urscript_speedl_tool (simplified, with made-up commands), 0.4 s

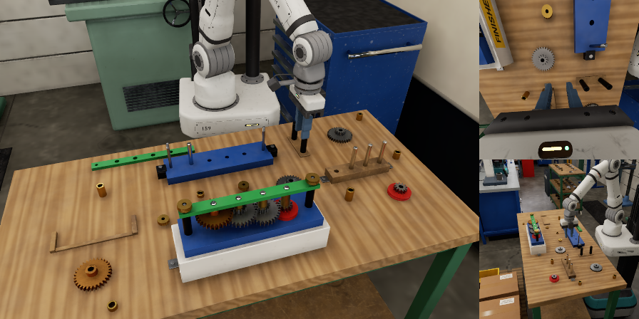R 159 574 829, -1 100 0, -28 -1 96, 28. Base. Camera 724, -1 63 78, 100 1 0

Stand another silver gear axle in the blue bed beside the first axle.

speedl(in_tool([-0.221, -0.077, 0.016, 0.00, 0.00, 0.00]), a=5)
rq_move(190)
set_base([0.000, 0.000, 0.000])
